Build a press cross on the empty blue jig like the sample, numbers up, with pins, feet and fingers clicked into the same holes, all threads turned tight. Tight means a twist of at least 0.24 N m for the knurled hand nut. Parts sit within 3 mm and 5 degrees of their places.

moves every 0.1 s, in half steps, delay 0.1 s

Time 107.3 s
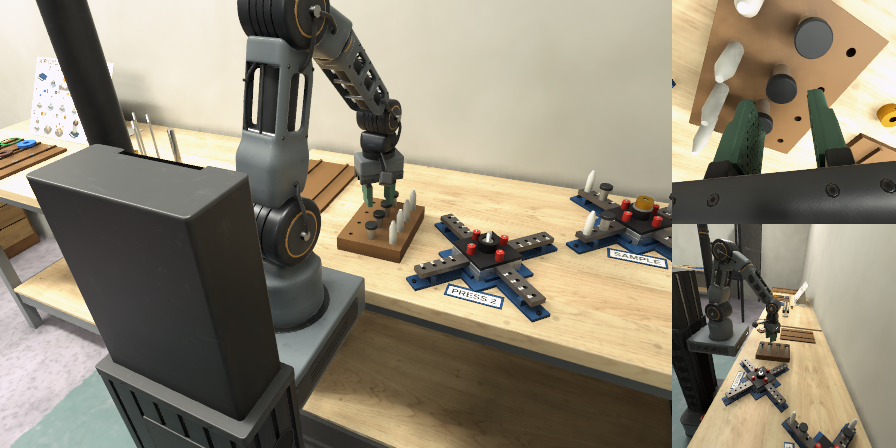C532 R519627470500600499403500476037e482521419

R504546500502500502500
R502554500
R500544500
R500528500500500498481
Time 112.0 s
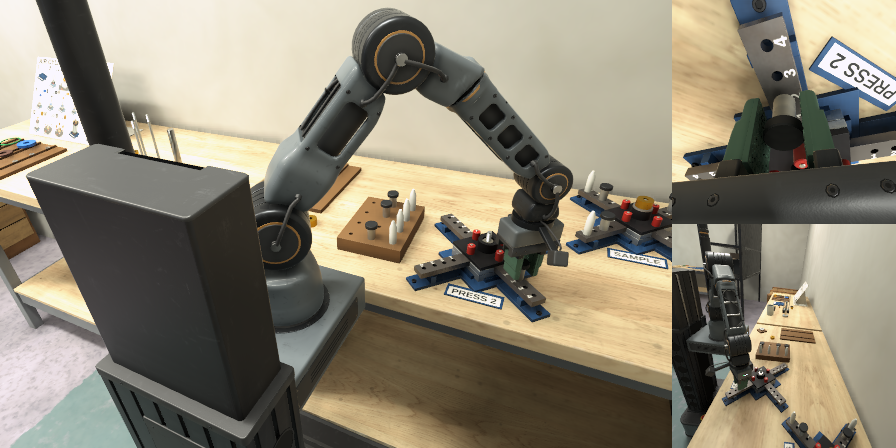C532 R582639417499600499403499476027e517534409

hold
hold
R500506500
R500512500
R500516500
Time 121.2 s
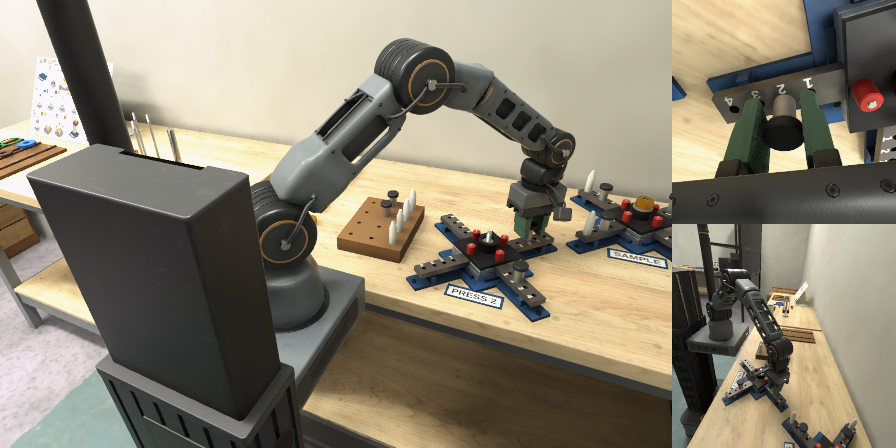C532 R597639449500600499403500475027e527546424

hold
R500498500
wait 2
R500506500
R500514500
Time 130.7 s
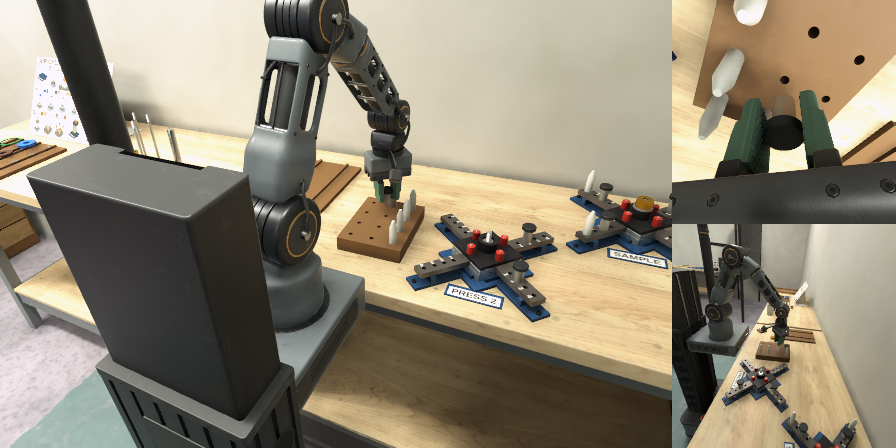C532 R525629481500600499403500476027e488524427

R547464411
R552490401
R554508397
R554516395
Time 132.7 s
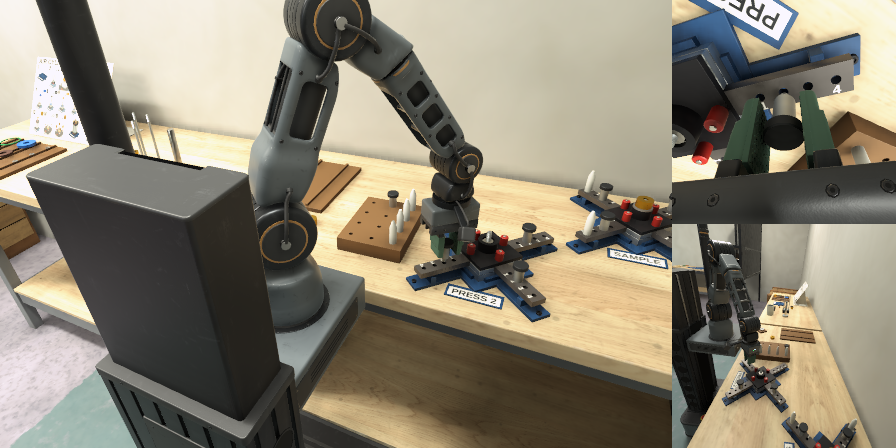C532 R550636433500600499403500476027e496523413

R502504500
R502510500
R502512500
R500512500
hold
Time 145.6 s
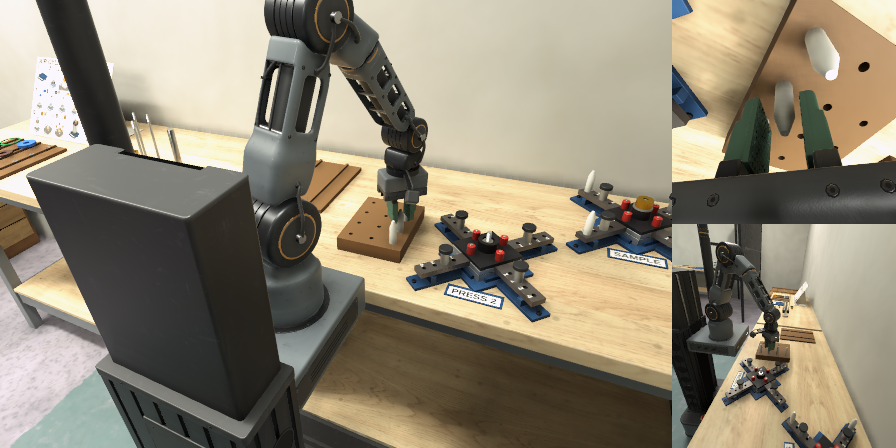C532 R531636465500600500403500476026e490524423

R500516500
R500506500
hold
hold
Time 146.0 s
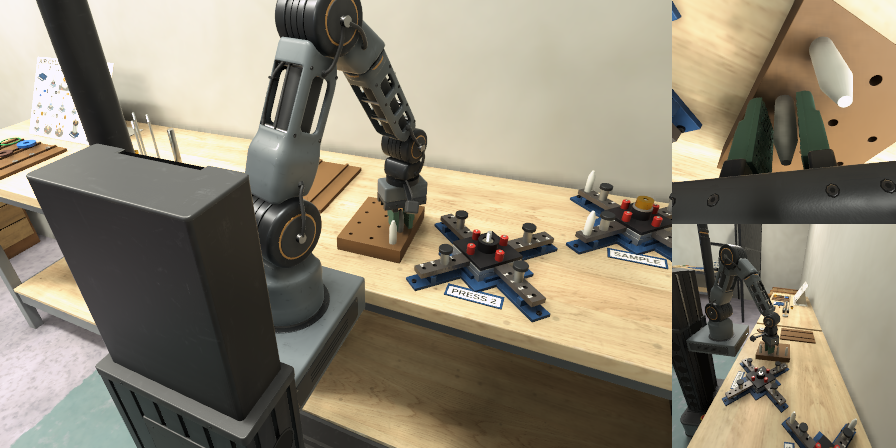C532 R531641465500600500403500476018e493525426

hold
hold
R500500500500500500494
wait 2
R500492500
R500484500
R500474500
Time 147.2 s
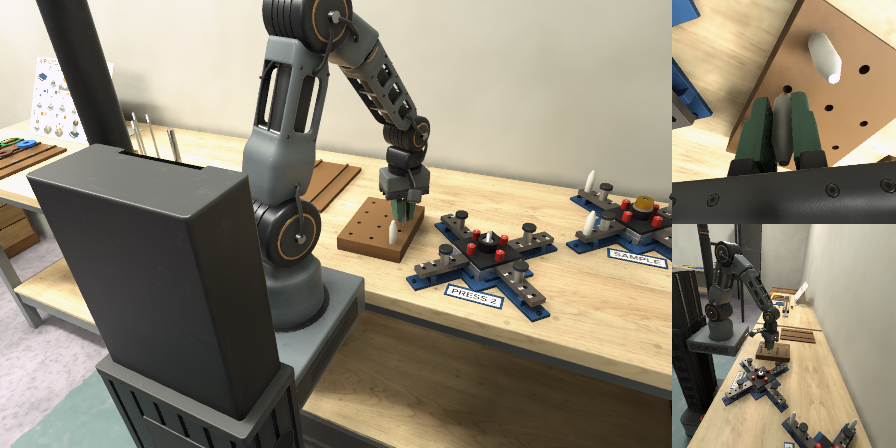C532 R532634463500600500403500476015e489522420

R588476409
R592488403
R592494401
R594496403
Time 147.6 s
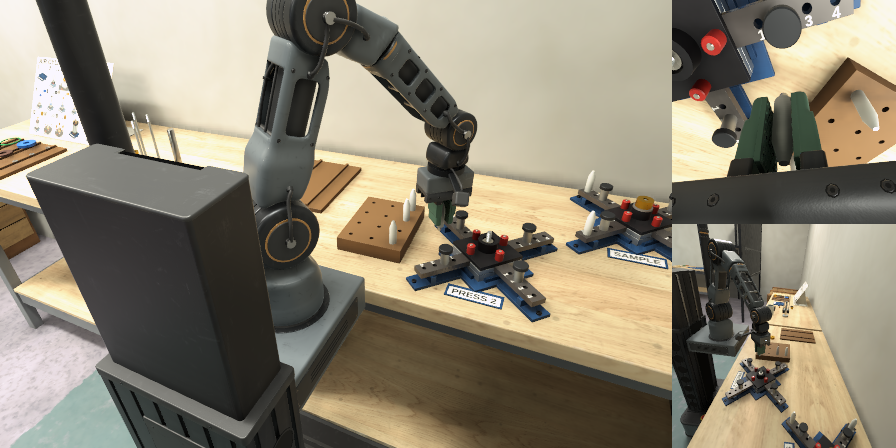C532 R549626446500600500403500476015e492522414

R594496403
R594496401
R592498403
R583512415500500498500
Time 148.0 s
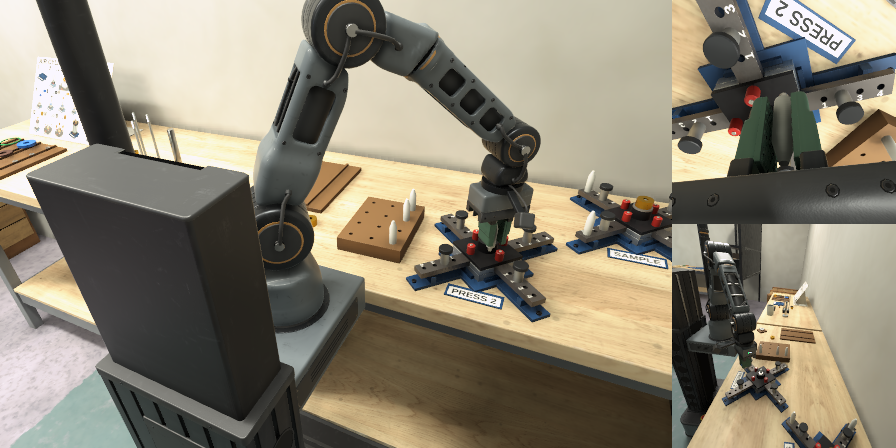C532 R571624421499600500403499476015e502525409

R568526430
R541534458
R515536485
R502530500
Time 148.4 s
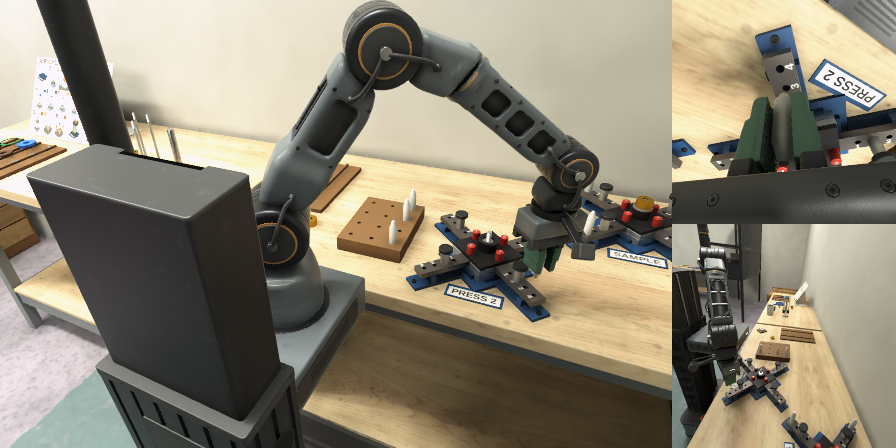C532 R585629406500600500403500476015e514531405

R500522502
R500516500
R500514500
R500510500
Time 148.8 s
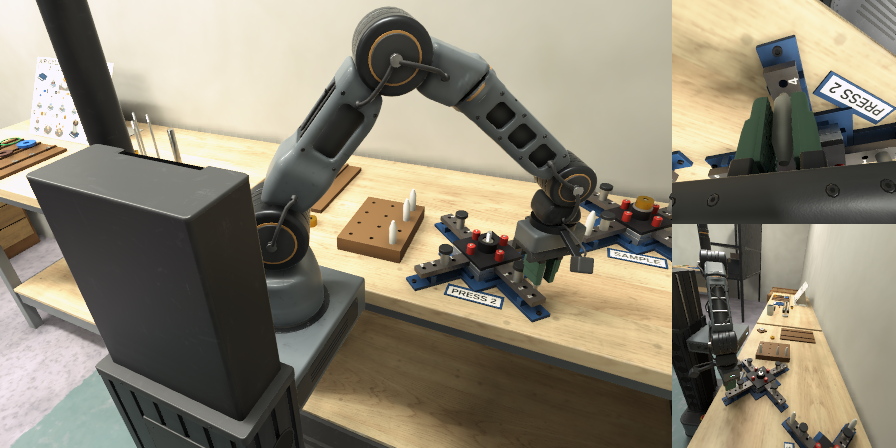C532 R585634406500600500403500476015e516533405

R500508500
hold
R500502500
hold
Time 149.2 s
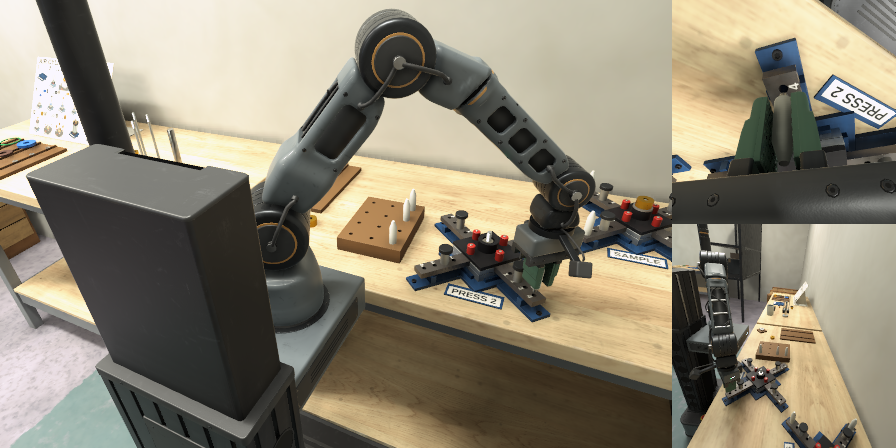C532 R585636406500600500403500476015e517534405

hold
R500504500
R500508498498500502500
R500510498
R502512500498500500500
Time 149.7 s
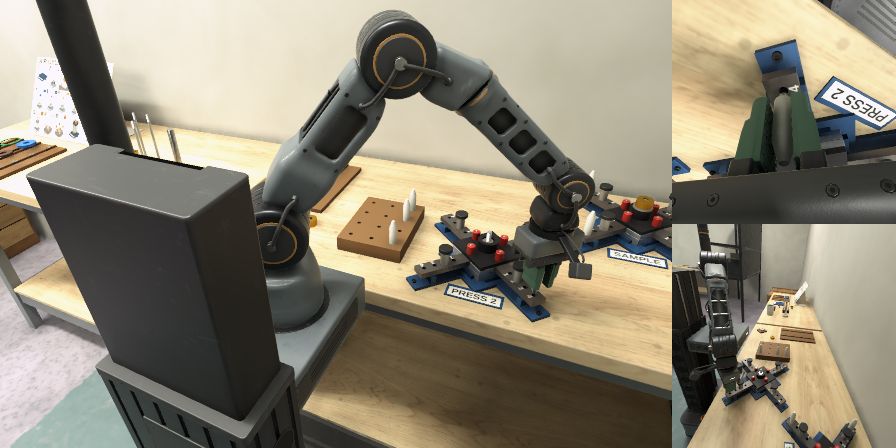C532 R585637406500600499403500476015e518534405

R500512500
R500510500
hold
hold
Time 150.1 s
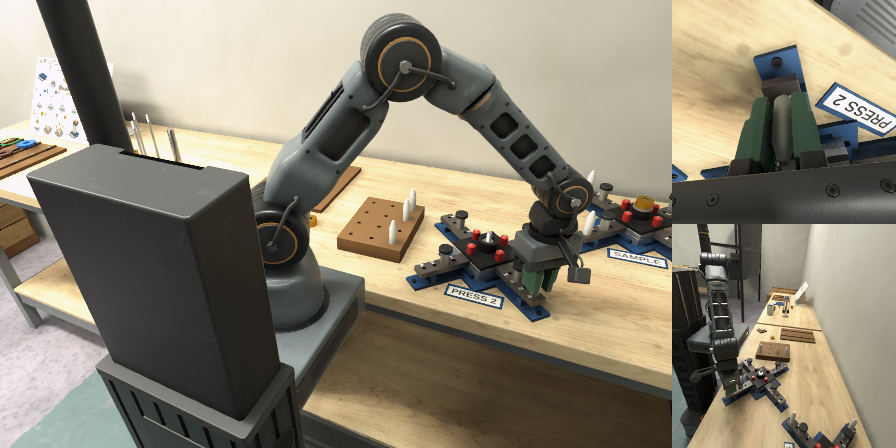C532 R585639406500600498403499476015e519535405

hold
R500506500
R500512500
R500514500
R500518500
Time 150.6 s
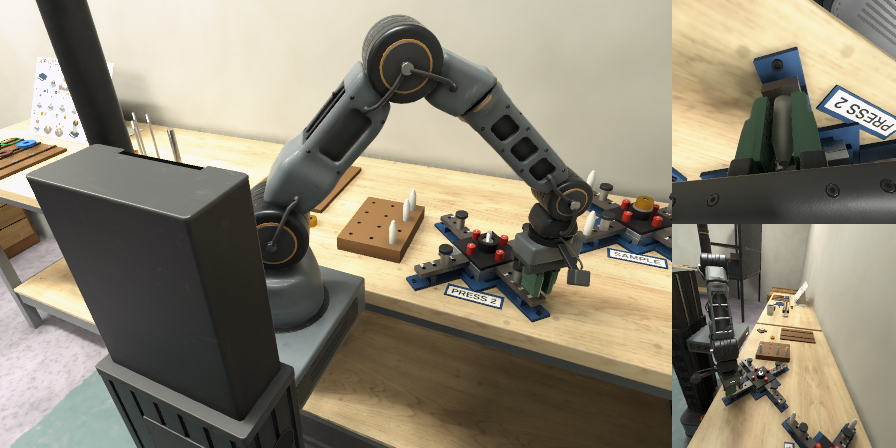C532 R585640406500600498403499476015e520535405

R500524500
R500528500
R500528500
hold
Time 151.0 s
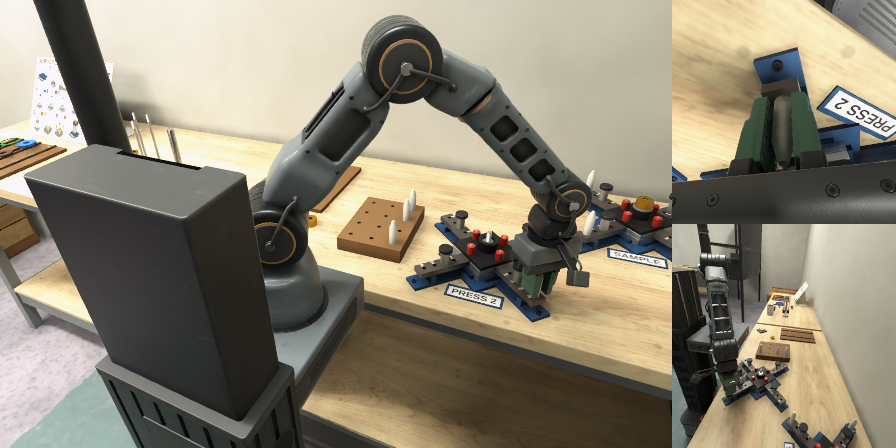C532 R585640406500600499403500476015e520536405

hold
R500514500
R500504500500500502510
R500500500500500502509
hold
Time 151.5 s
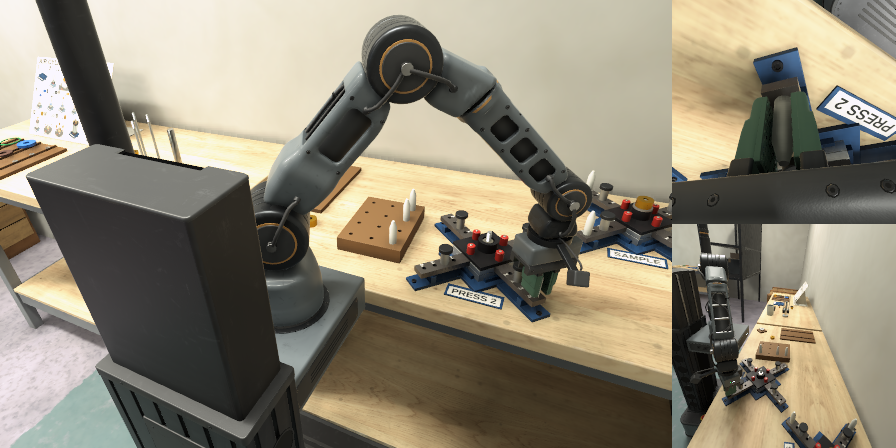C532 R585640406500600498403500476015e520536405

hold
hold
hold
R500498500
R500486500
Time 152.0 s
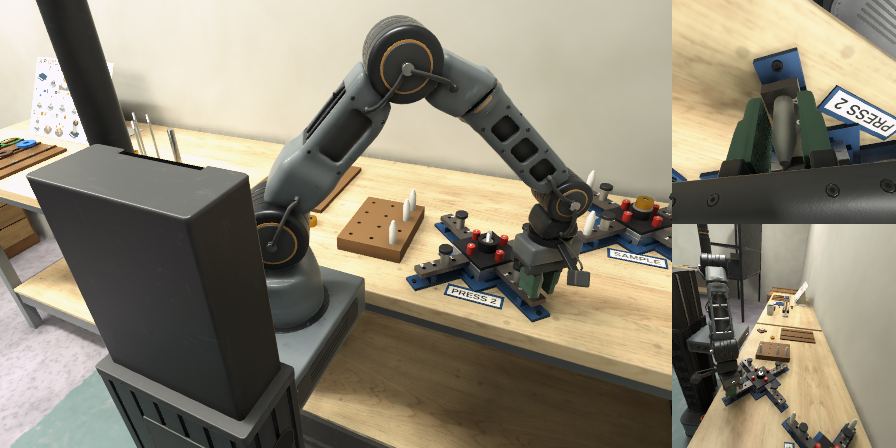C532 R585640406500600498403499476024e520536405

R500468500
R500442502
R494424506500500500503
R464426526
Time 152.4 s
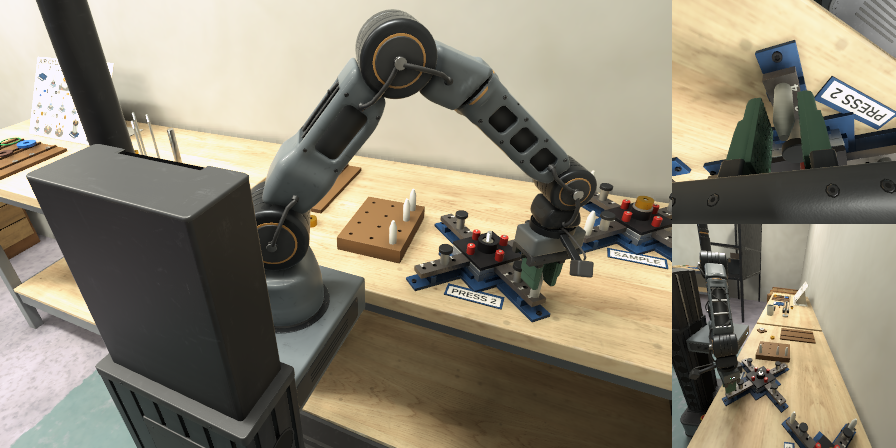C532 R585633406500600498403499476024e516533405

R433440550
R412462567
R403484574
R399496578
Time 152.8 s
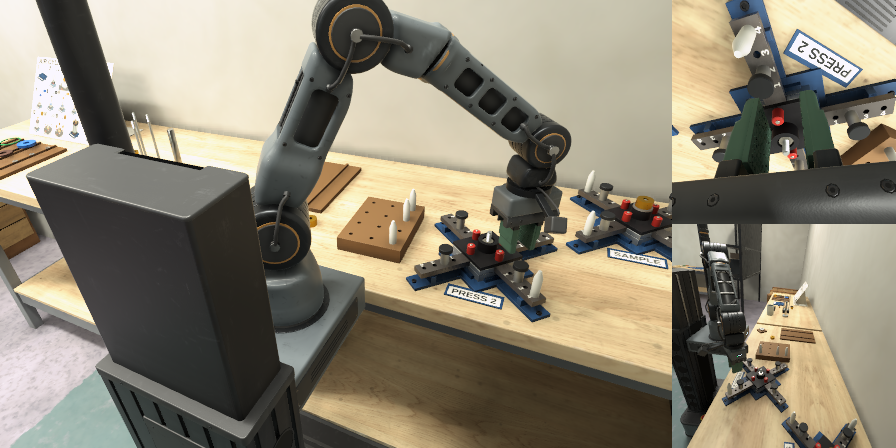C532 R573620416500600498403500476027e501525407

R399500578502500500500
R399504576
R399506576
R399508576
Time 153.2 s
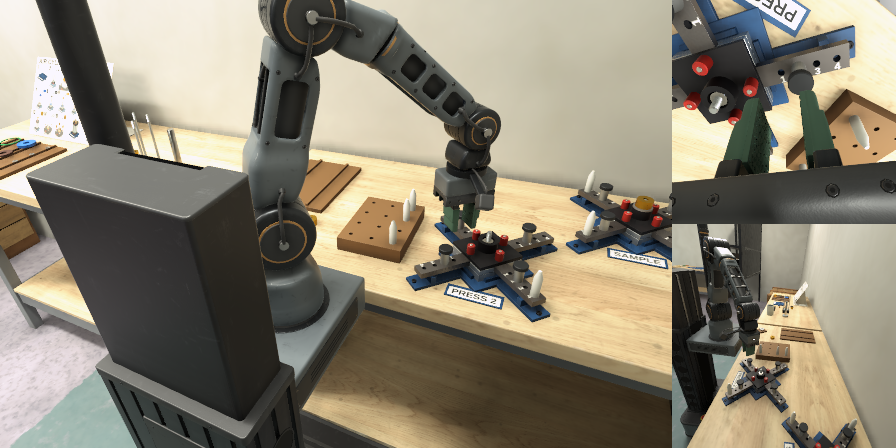C532 R552620433501600499403500476027e486520409

R401512574
R416520565
R433528552
R458530534
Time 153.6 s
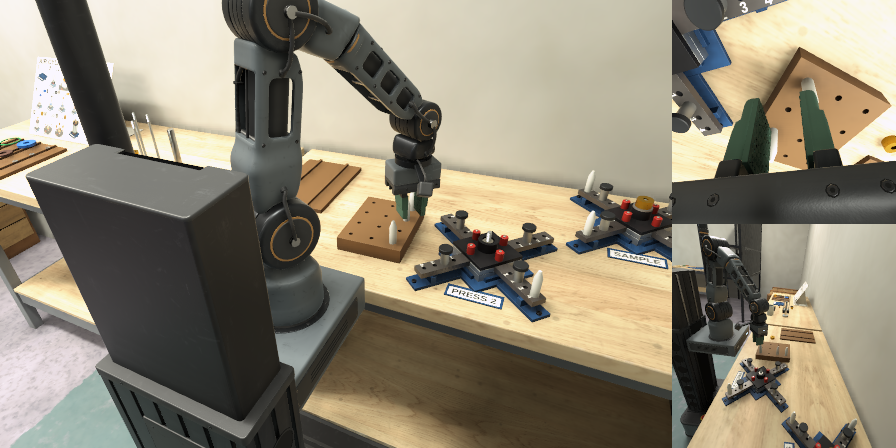C532 R531622448501600499403500476027e478519409

R479528517
R492518508
hold
hold
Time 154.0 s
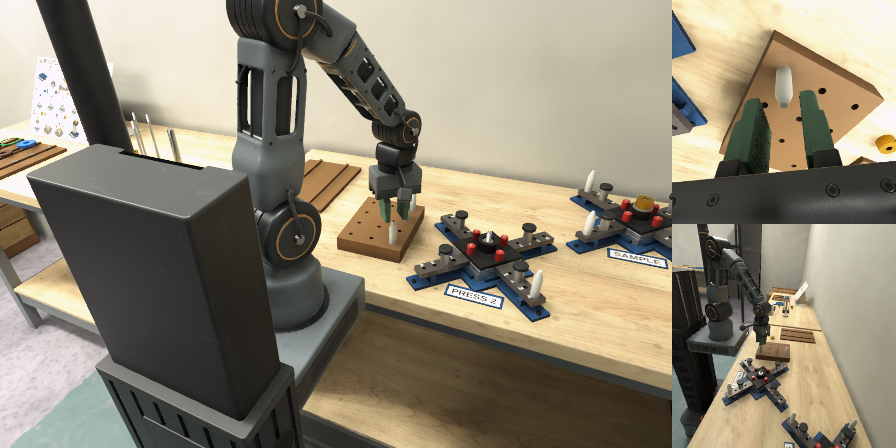C532 R526627453500600499403500476027e479519411

hold
R502514500
R502530500
R502546500
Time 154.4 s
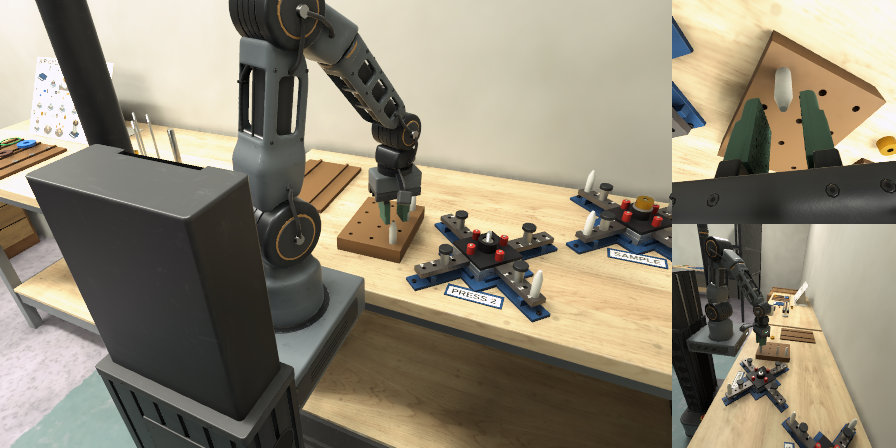C532 R525629453500600500403500476027e480519412

R502552500
R500544498
R500528498500500500482
R500514500
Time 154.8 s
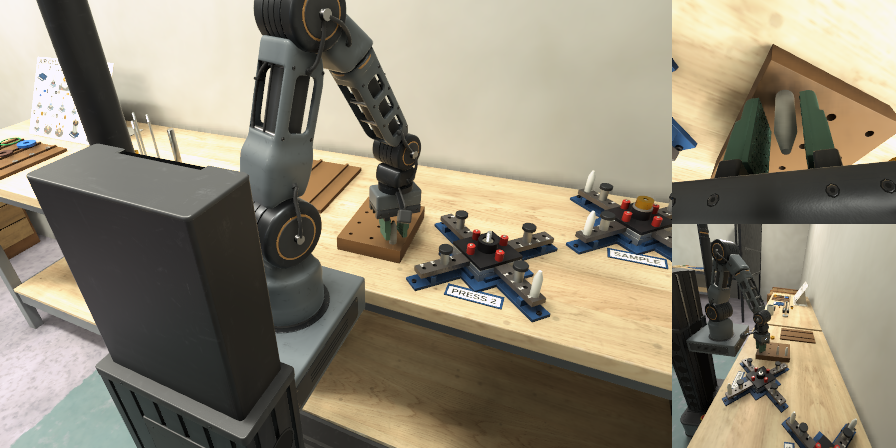C532 R526638453500600499403500476027e487521418

R500506500
hold
R500500500
hold
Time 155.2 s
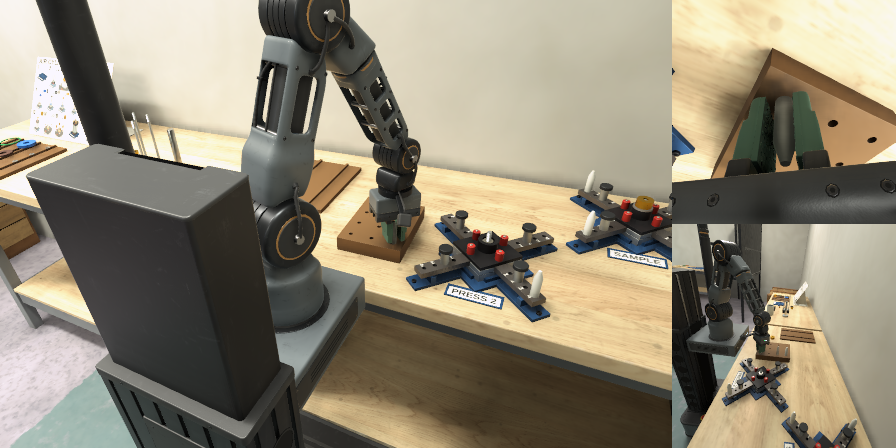C532 R526640453500600499403500476015e488522419

hold
hold
R500500500500500500494
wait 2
R500494500
R500484500
R500472500
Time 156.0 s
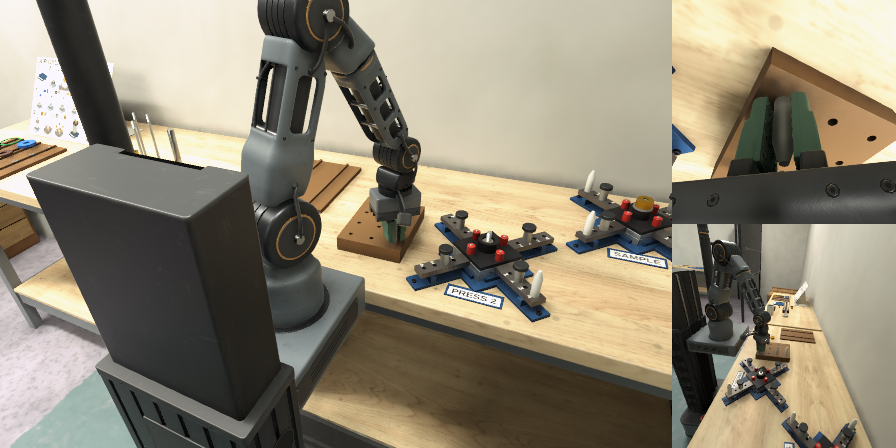C532 R526640453500600499403500476015e488522419

R506462500
R536452500
R572448500
R598460500
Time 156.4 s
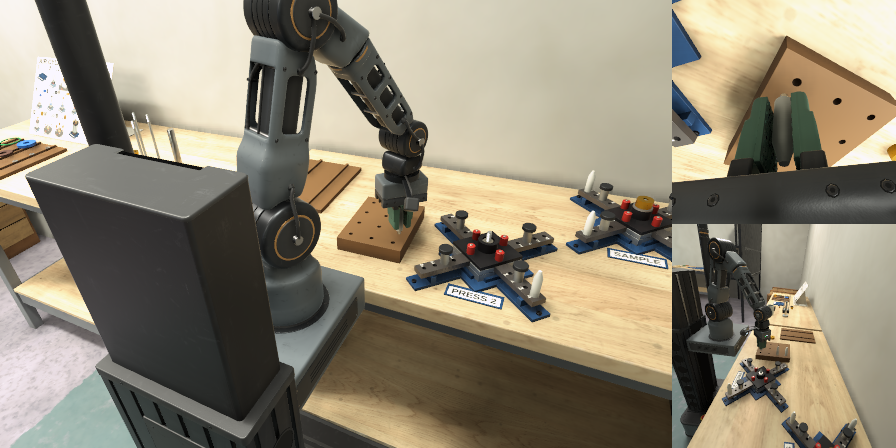C532 R531630453500600500403500476015e484520415

R612476501
R618488501
R618494501
R618496501
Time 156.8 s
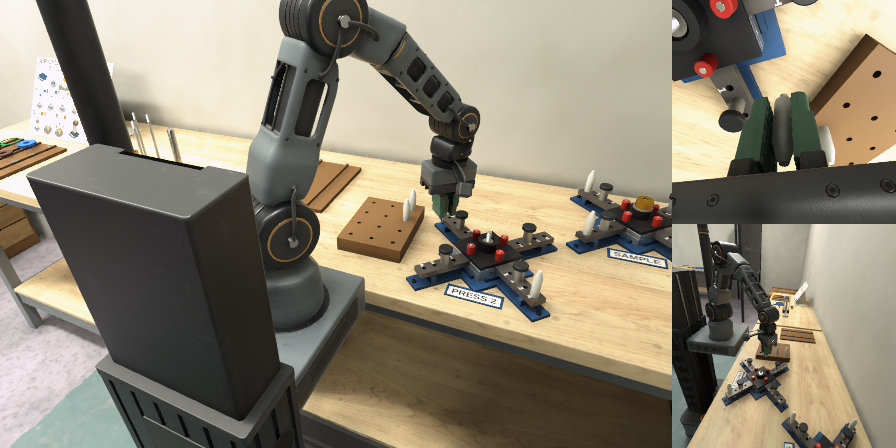C532 R555626453499600499403499476015e495524418

R620496501
R620496501
R620496501
R620496501
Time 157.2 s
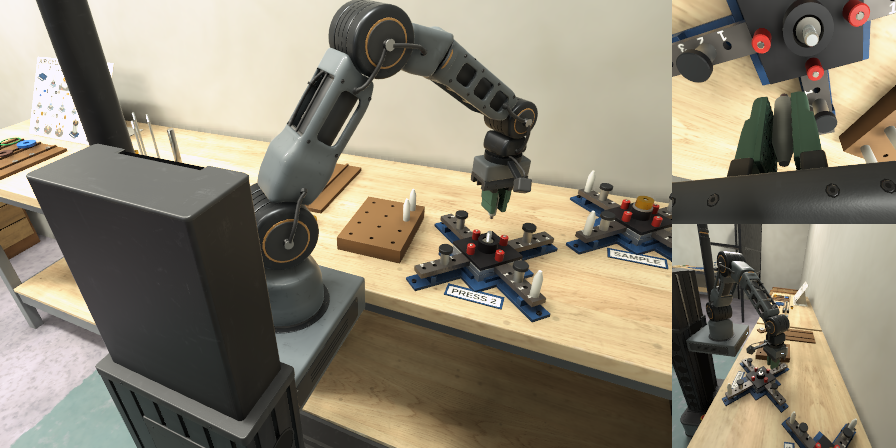C532 R581624453499600499403499476015e511532422

R616500501
R602512500
R584526501
R548536501
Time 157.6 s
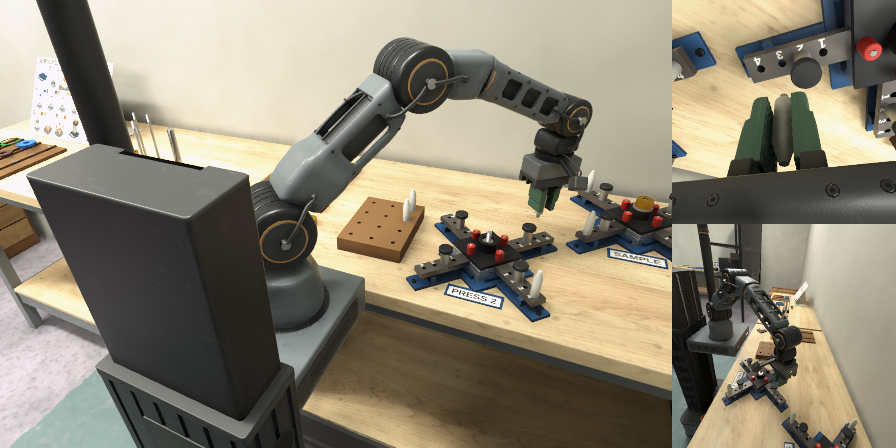C532 R604626452499600499403499476015e527546424

R516538503
R502528502
R500520502
R500516502
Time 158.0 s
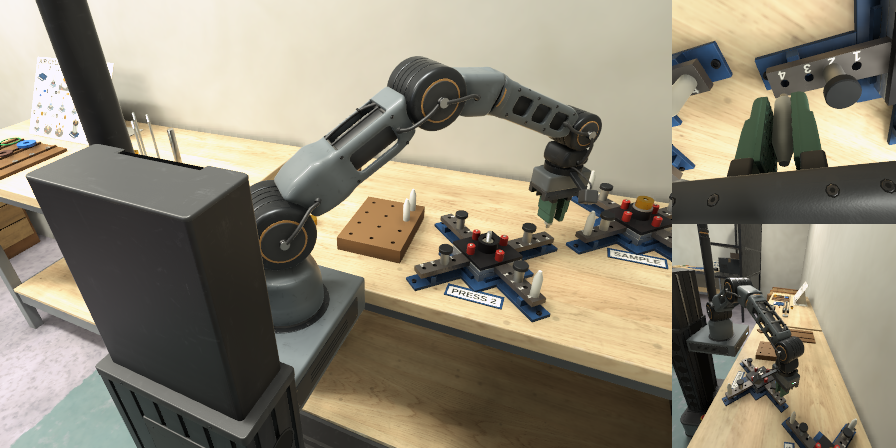C532 R608632452500600499403500476015e532554425

R498514502
R498510500
R500508500
hold
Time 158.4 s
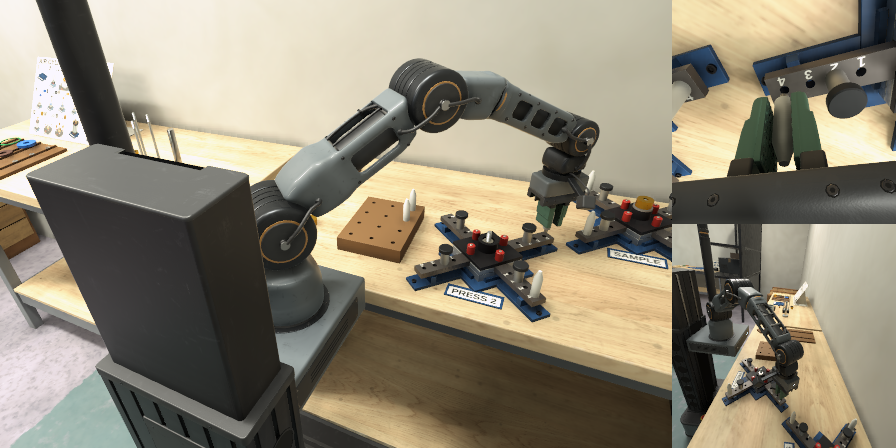C532 R608635452500600499403500476015e533554426

R500502500
hold
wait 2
R500504502
R500510502
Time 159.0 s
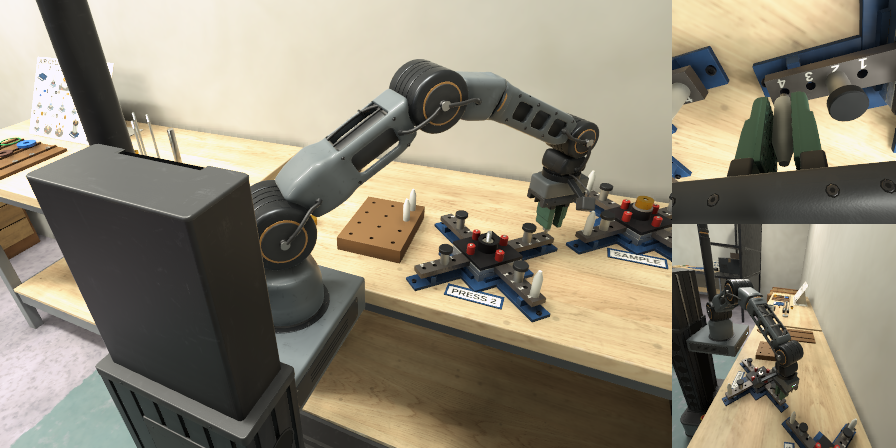C532 R608636452500600499403500476015e533555426

R500514502
R498514500
R498512500
R500510500
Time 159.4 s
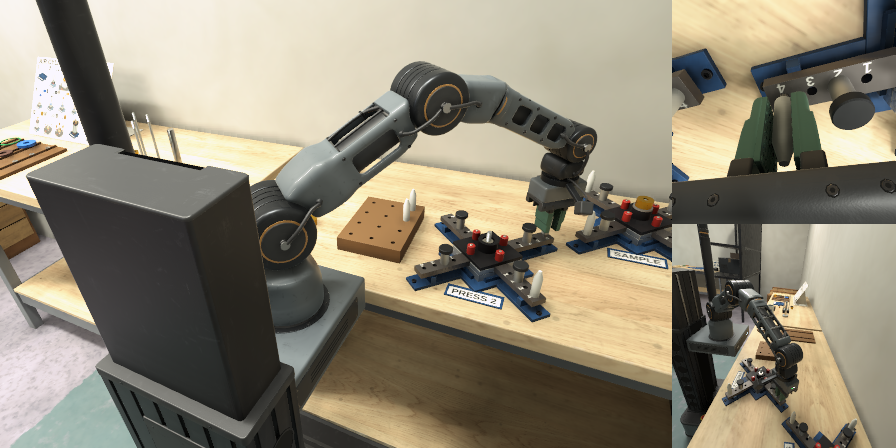C532 R608638452500600499403500476015e534556426

hold
hold
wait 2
R500506500
R500512500
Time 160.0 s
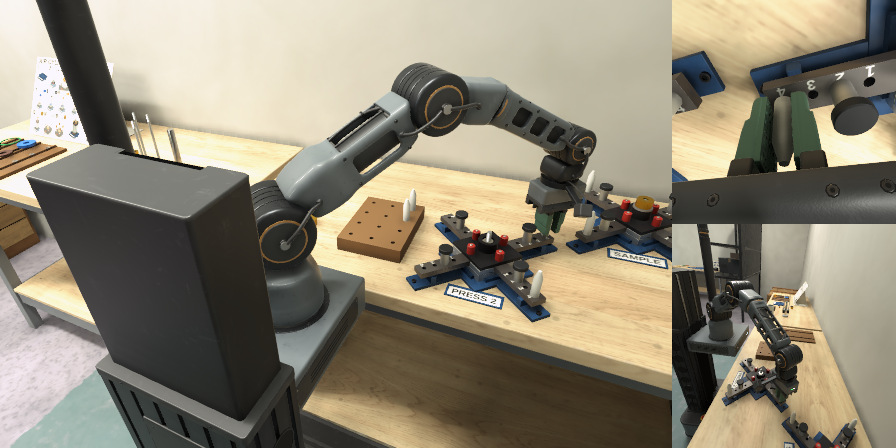C532 R608639452500600499403500476015e534556426

R500518500
R500522500
R500530500500500500500
R500534500
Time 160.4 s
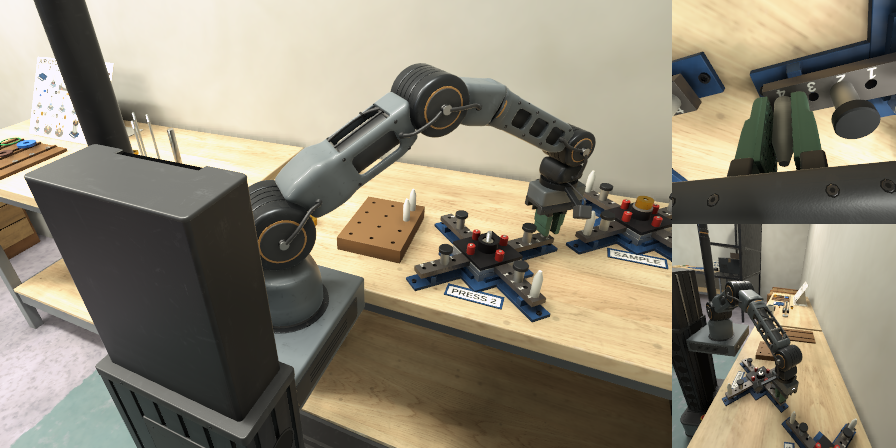C532 R608640452501600499403500476015e534557426

R500536500
hold
hold
R500518500
R500504500500500502510
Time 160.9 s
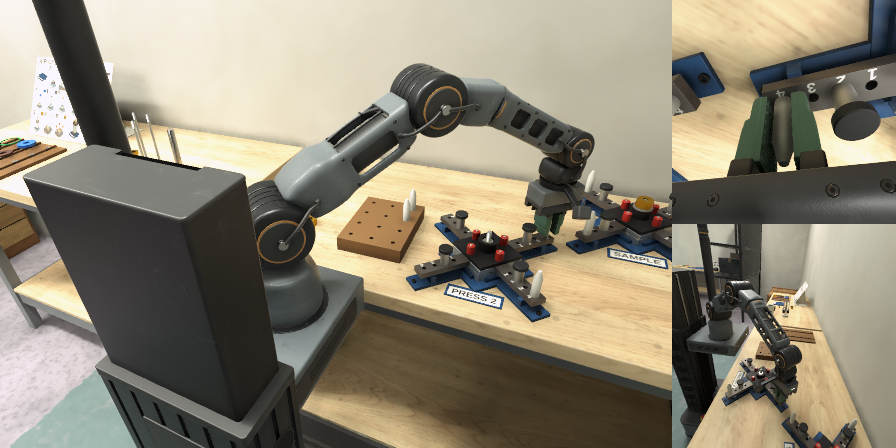C532 R608640452501600500403501476015e534557426

R500500500500500502509
hold
hold
R500496500
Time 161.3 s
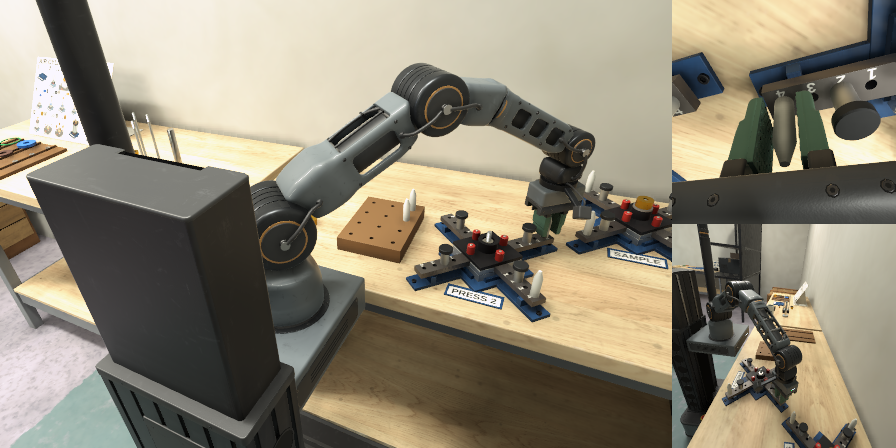C532 R608640452500600499403500476025e534556426

R500486500
R500470500
R500444500
R492424502500500500503
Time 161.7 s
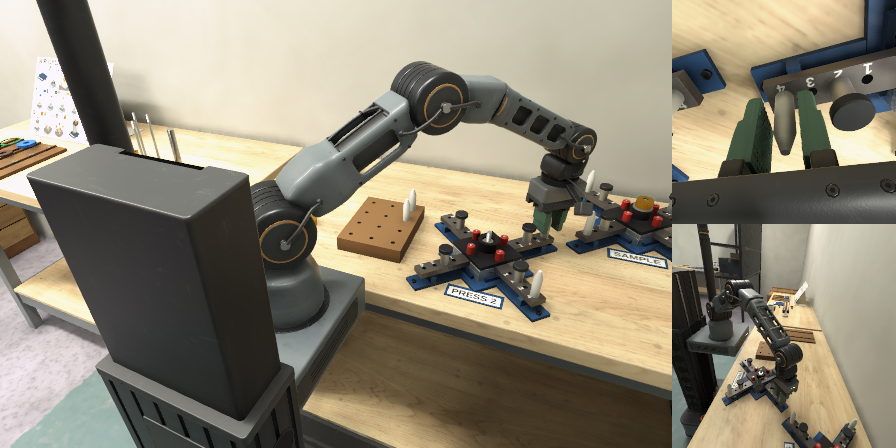C532 R608638452500600499403500476024e533555426

R459426514
R422444525
R396468534
R386490535
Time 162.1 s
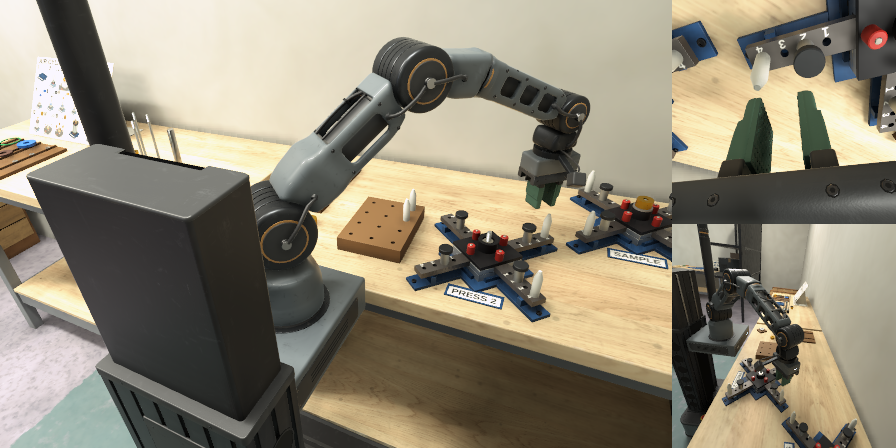C532 R599623455500600500403500476024e525544425

R384502535
R382506537
R382508537
R382510537
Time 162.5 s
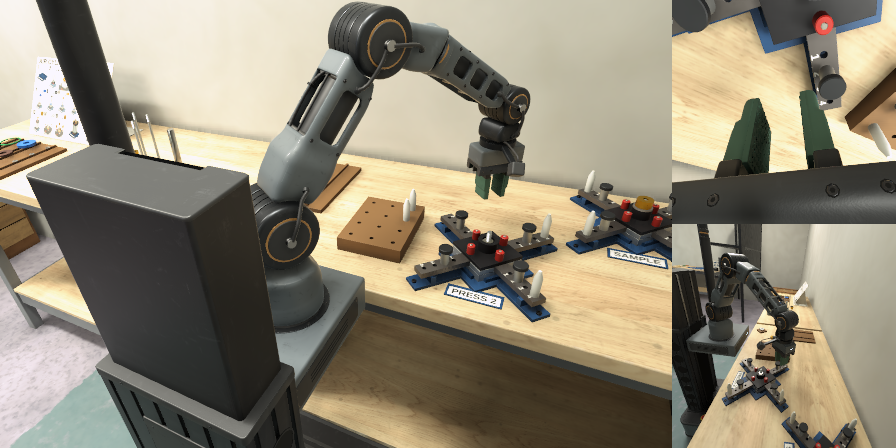C532 R575622463501600500403501476027e509532426

R384510537
R388512535
R400514530
R418516525
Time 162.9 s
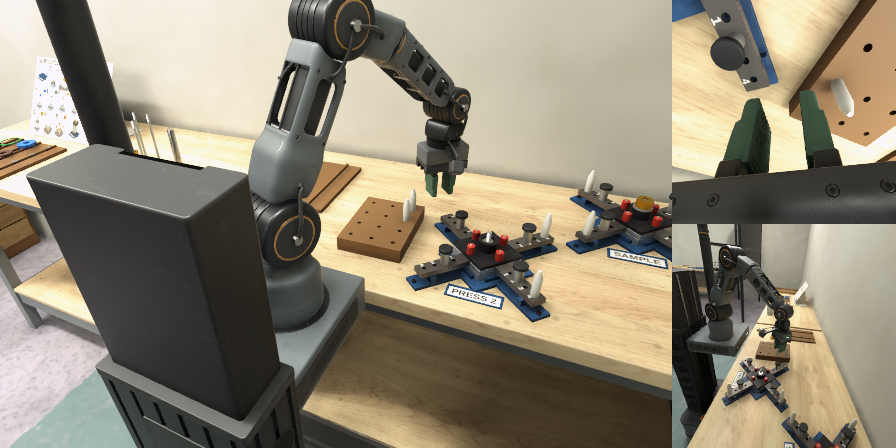C532 R553623471501600500403501476027e496526425

R445516519
R467514512
R486508505
hold
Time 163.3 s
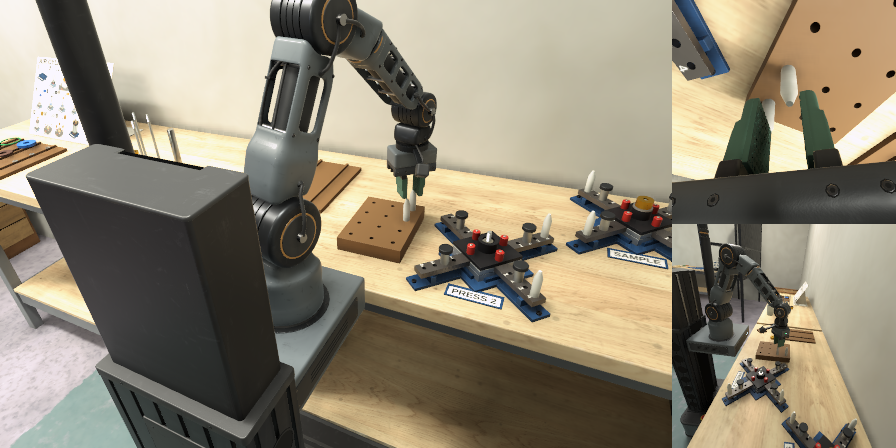C532 R537627476500600500403500476027e491525426

hold
hold
R502514500
R502530500
R500548500
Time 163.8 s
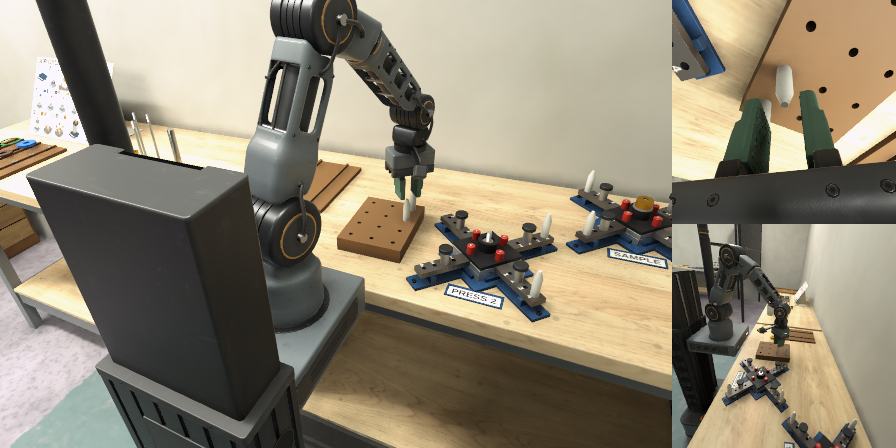C532 R536628476500600500403500476027e492525426

R500556500
R500546500
R500530500500500500482
R500516500
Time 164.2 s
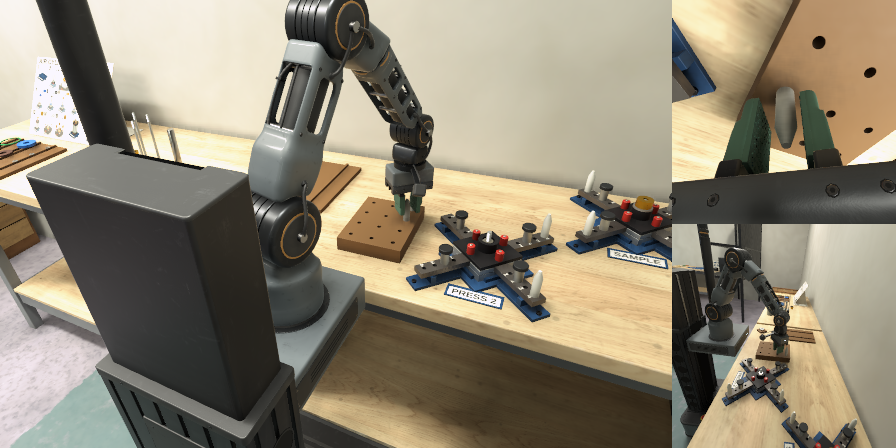C532 R536638476500600500403500476027e496528431

hold
R500502500
hold
hold
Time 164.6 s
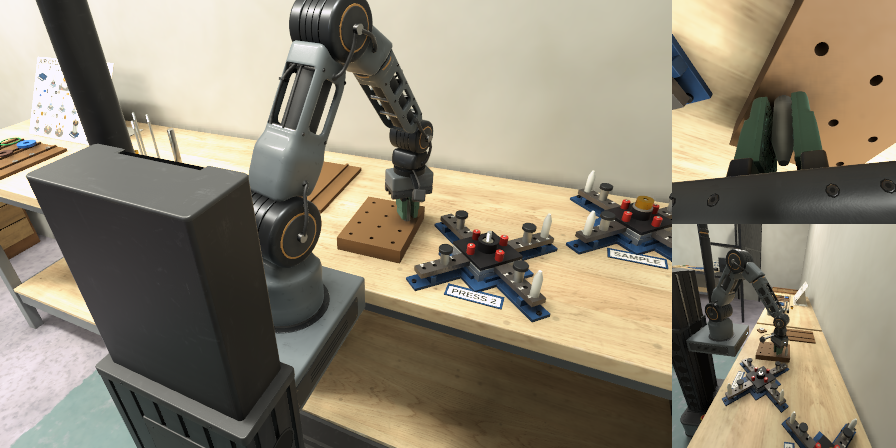C532 R536641476500600500403500476015e497529432

hold
R500500500500500500494
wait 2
R500494500
R500486500
R500474500
R500462494
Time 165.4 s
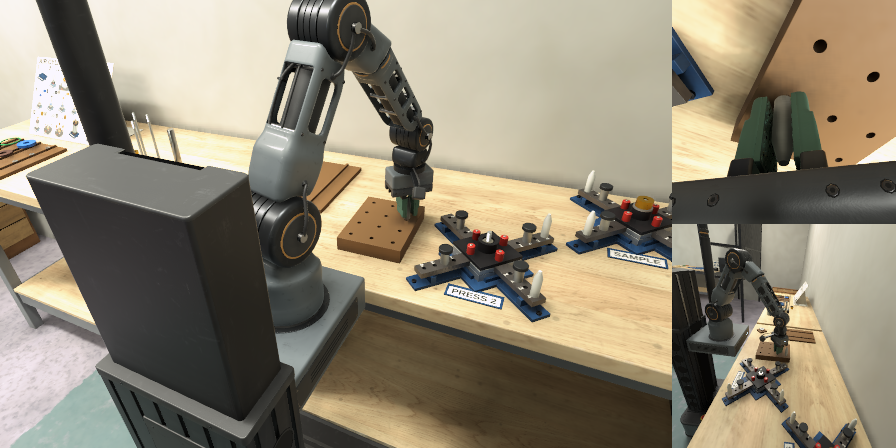C532 R536639476500600500403500476015e496528432

R502450468
R504446436
R505458410
R506476396
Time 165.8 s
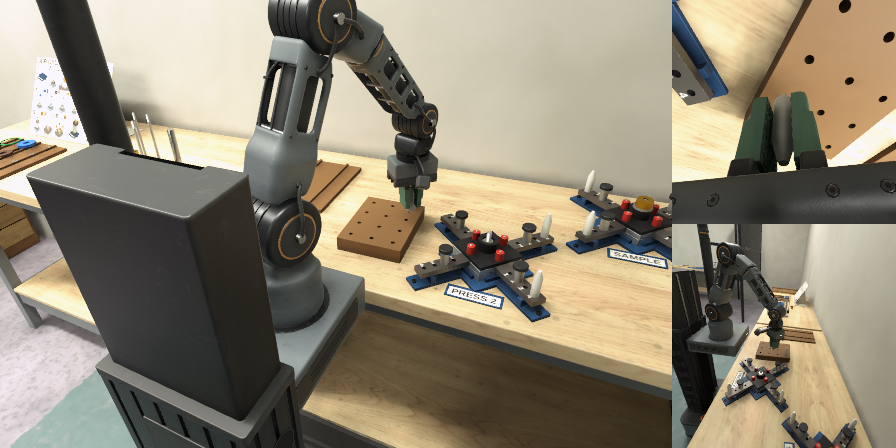C532 R537628467500600500403500476015e491524423

R507490390
R507498390
R506508394
R506516404
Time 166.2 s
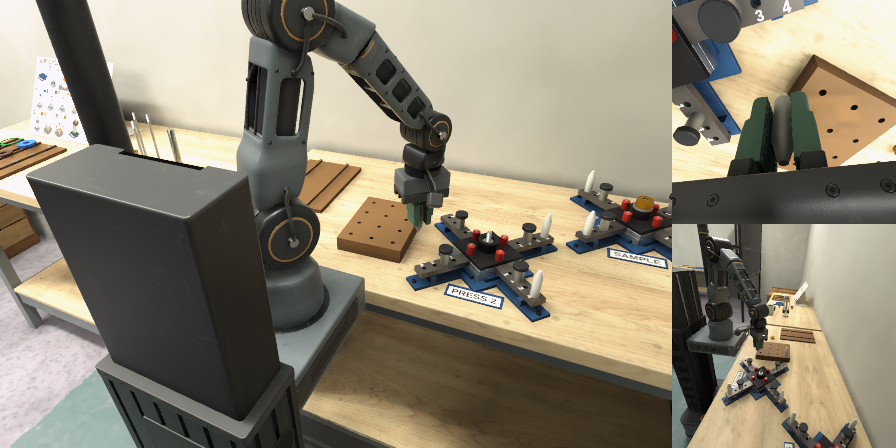C532 R538626443500600500403500476015e483520411

R504528428
R503536454
R501532478
R500522492
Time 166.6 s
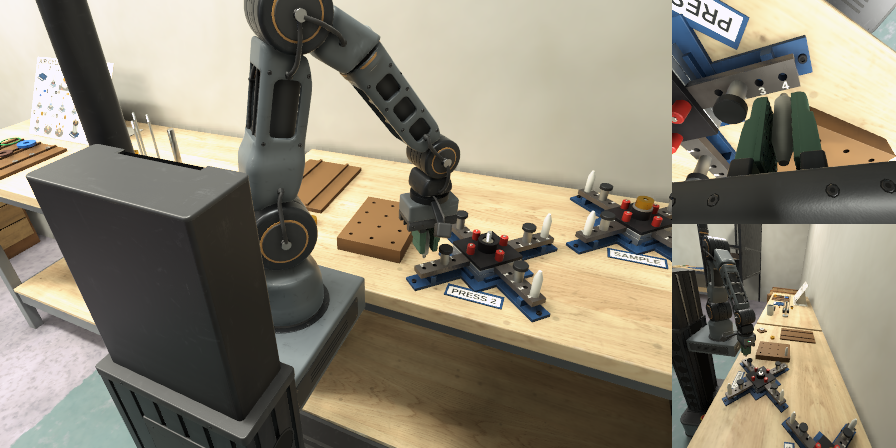C532 R539632430500600500403500476015e484520408

R500514500
R500514500
R502510500
R502508500
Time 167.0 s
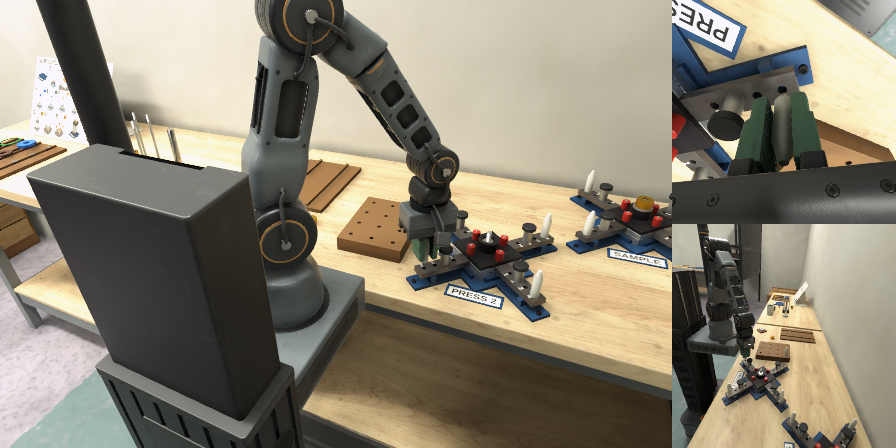C532 R538636429500600499403500476015e487520410

hold
R500502500
hold
hold
R500506500
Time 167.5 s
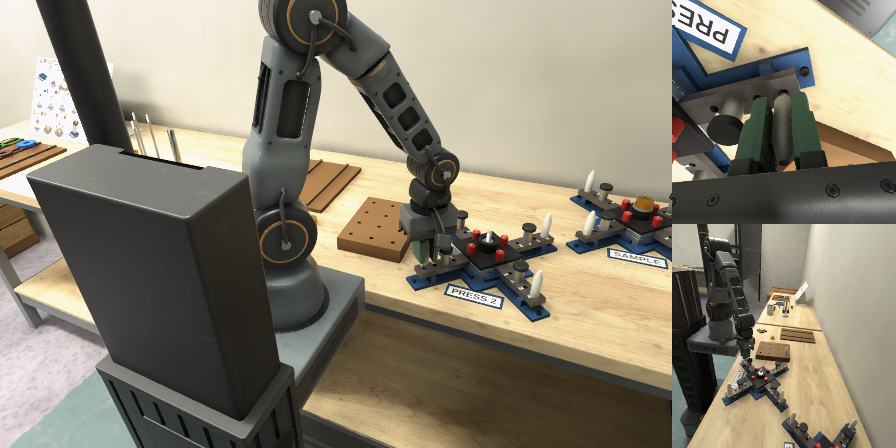C532 R539636429500600499403500476015e488521410

R500510500498500500500
R502512500
R502510500
R500506500
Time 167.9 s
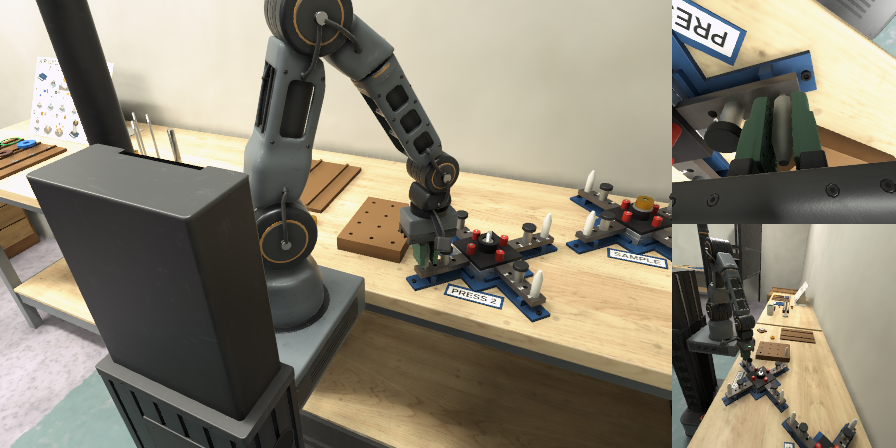C532 R539639429500600499403500476015e490521411

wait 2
R500500500
R500502500
R500508500
R500514500
